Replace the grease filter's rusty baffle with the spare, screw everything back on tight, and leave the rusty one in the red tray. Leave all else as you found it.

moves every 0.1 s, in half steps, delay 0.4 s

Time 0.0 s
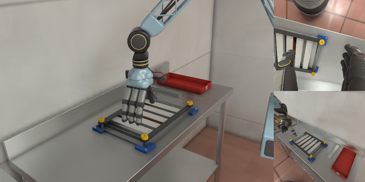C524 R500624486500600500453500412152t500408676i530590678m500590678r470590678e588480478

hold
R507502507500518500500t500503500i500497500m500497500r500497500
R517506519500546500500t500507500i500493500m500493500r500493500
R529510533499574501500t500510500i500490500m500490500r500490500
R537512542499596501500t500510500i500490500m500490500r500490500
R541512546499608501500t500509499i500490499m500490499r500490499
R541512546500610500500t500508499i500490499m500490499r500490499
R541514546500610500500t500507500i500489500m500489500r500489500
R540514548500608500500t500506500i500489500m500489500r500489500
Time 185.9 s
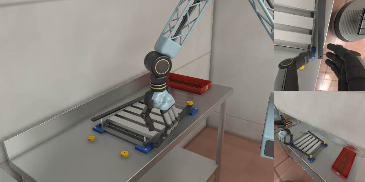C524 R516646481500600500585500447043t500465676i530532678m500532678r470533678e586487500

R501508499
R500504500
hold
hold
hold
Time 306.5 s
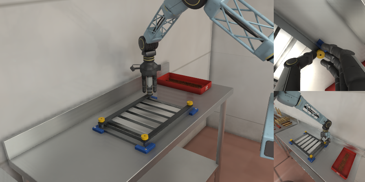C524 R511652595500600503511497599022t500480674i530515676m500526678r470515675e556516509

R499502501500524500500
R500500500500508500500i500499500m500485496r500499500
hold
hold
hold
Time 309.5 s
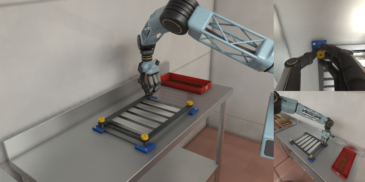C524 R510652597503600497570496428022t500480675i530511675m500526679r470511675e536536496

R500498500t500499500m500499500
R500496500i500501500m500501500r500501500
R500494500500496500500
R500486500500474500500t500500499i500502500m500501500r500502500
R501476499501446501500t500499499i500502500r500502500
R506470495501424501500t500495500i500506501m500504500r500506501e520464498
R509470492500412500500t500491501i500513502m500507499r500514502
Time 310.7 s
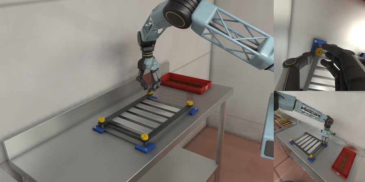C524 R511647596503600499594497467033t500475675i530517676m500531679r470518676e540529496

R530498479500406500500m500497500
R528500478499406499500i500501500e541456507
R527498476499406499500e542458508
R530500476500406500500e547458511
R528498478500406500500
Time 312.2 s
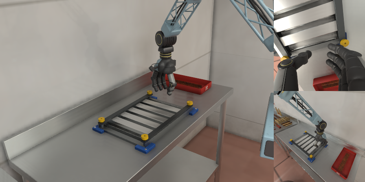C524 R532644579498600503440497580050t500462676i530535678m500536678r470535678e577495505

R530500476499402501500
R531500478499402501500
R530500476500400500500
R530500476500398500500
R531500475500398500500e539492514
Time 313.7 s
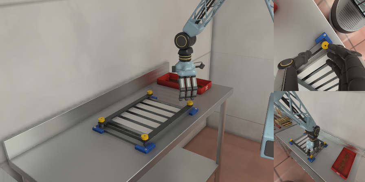C524 R555644560501600497524497403050t500462676i530535678m500536678r470535678e614486519

R503504497499482501500e524510524
R500502500e515508516
R500502500500498500500e512508513
hold
hold
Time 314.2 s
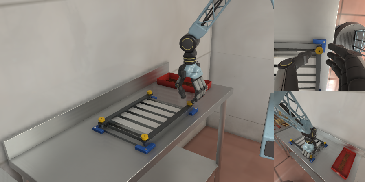C524 R560646555503600498579497438050t500462676i530535678m500536678r470535678e624487524

hold
R500510500t500501500i500499500m500499500r500499500
R500520500t500505500i500495500m500495500r500496500e500516521
R499524501500502500500t500508500i500492500m500492500r500492500e504520529
R499522501t500511500i500489500m500489500r500490500e503520527
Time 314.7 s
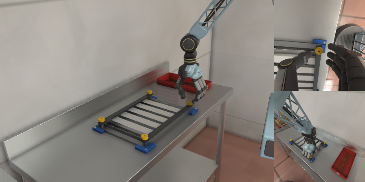C524 R560646555503600498581497441050t500462676i530535678m500536678r470535678e626488527

R497518500500502500500t500512500i500488500m500489500r500489500
R499514499t500501500i500499500m500499500r500499500
R500506500500502500500t500504498i500498499m500498499r500498499
Rt500507497i500498498m500495498r500497499
Rt500515495i500491498m500490498r500492498
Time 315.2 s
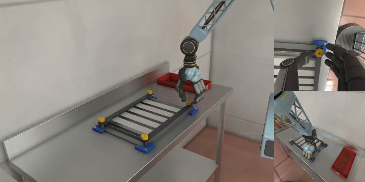C524 R560650556503600498580496441036t500469676i530528678m500529678r470529678e627491532

R500500500500502500500m500491498
Ri500495499
R501500499500502500500i500497499m500489497r500497499
hold
R501498499500504500500r500498500
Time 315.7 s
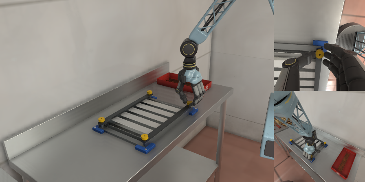C524 R560652555503600498580496440025t500476675i530521677m500525678r470522677e626492533

R503500500500520500500
R503500500500540500500
R503500500500572500500t500511497m500488497
R503500500500598500500
R504500502500612500500
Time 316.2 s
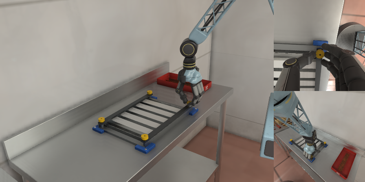C524 R560652556503600498579496438024t500478675i530515676m500525678r470516676e626492533

R506500500500616500500
R504500499500616500500
R504500499499614499500
R506500498499614499500t500511496i500499500m500486496r500499500
R506500498501614499500
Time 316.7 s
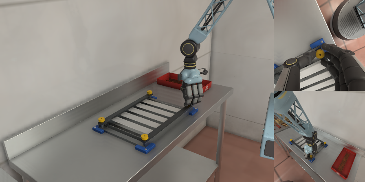C524 R560652556501600496524496403024t500478675i530515676m500525679r470516676e621490528

R504500496501614499500
R503500495500612500500
R503500495499610499500
R503500495499608499500
R502500493500608497500
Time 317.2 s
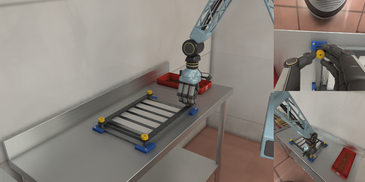C524 R561652556497600497430496429023t500479675i530514675m500526679r470515676e612486519

R500500494501608499500
R499502493501610499500
R498500494500608500500
R498500494499606499500
R496500496499604499500i500499500m500484495r500499500
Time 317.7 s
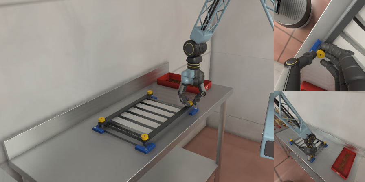C524 R562652555496600500402496519023t500479675i530514675m500526679r470515676e603484510

R496502496499606499500
R496500496499608499500
R496500498499608499500
R496502498501608499500
R496502498501600499500e446518460
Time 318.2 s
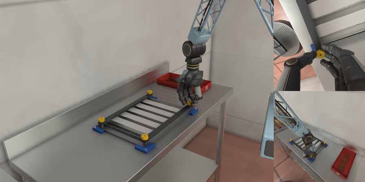C524 R561652554498600503459497591023t500479675i530514675m500526679r470515676e592484500

R497500500500576500500
R497500500499550499500
R499500501499524499500
hold
hold
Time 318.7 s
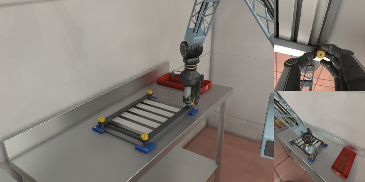C524 R560652554502600503550496586023t500480675i530513675m500527679r470514676e580487490

R499500501501508501500t500511496i500498500m500482495r500499500
R497500503500520500500t500513495m500481494r500498499
R497500503500538500500
R496500504500554500500i500498499m500481494
R497500503500562500500r500499500
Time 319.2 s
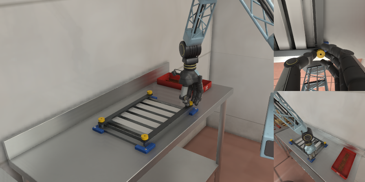C524 R560652554503600502569496573023t500480675i530513675m500527679r470514676e576489488

R500500503500564500500m500480494
R500500503500564500500
R500500503500562500500
R500500503500542500500
hold
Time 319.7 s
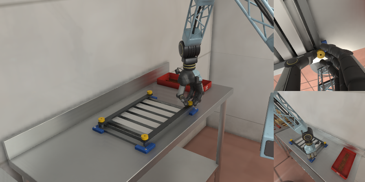C524 R559652555503600501590496543022t500481674i530510675m500526679r470512675e572491485

hold
hold
R501500504500510500500t500514495i500499500m500479493r500499500
R501500504500522500500
R500500506501534499500
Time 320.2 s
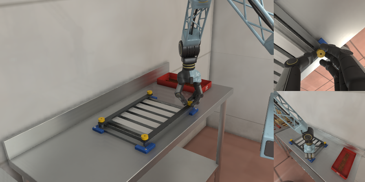C524 R559652554504600500600496503022t500481674i530510675m500526679r470512675e567494481

R501500507501542499500
R502500509500546500500
R502500506500542500500t500515495i500499500m500478493r500499500
R503500503500526500500
hold
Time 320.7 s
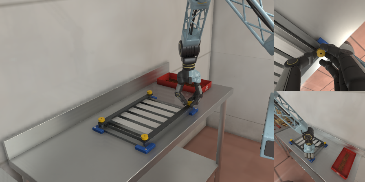C524 R559652554504600499599496490021t500481675i530509675m500526679r470511675e565495480

R503502500500502500500
hold
Rt500511496m500483495
R503500500t500504499m500494499
R503498500t500499500m500501500
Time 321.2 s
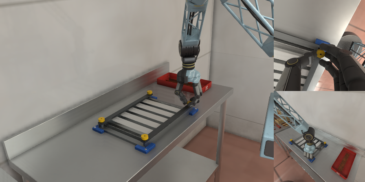C524 R559652555504600498593496463021t500481675i530509675m500526679r470510675e561497478

R501496499i500501500r500501500
R500494500t500500499i500502500r500502500
R500480500t500500499m500501499
R500462500t500498499i500504500m500503499r500504500
R501440499501500501500t500493500i500511501m500506499r500511501
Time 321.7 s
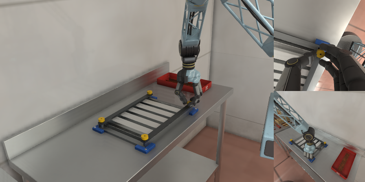C524 R559652555504600498593496463025t500479676i530509675m500527680r470510675e561497478

R504424496t500490500i500516502m500507499r500515502e539464460
R515416484500500503500t500488501i500519503m500508500r500517503e555454451
R527418470500500503500t500487501i500517503m500509500r500516502e571448448
R536428462t500487501i500515502m500510500r500515501e578446452
R536442463501500501500t500487500i500514500m500511499r500514500e575452458
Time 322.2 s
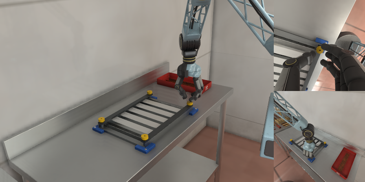C524 R559642555503600499593497463032t500475675i530516675m500531679r470517676e565494474

R529458469t500487500i500513500m500511500r500513500e564464467
R523468474500500500500i500510500m500508500r500510500e550476475
R515478484m500504500r500506500
R508488491m500500499
R504496496m500498500
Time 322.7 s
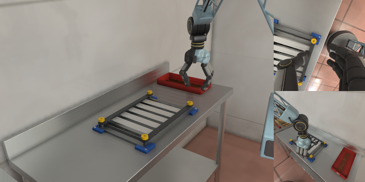C524 R567624548500600500593500462064t500458676i530540678m500545678r470540678e583481462

R501498499
hold
Rm500499500
hold
hold
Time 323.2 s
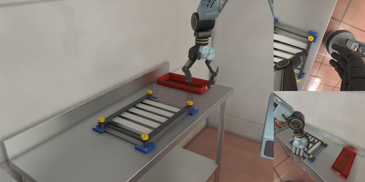C524 R570620544500600500593500462075t500451676i530548678m500549678r470548678e592477458

hold
hold
hold
hold
hold
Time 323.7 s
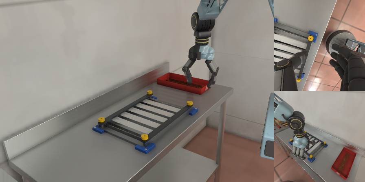C524 R570620544500600500593500462074t500450676i530548678m500548678r470548678e592477458

hold
hold
hold
hold
hold
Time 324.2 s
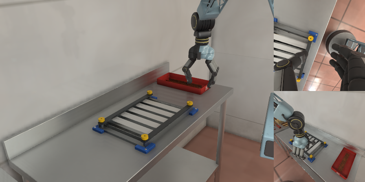C524 R570620544500600500593500462074t500450676i530548678m500548678r470548678e592477458

done
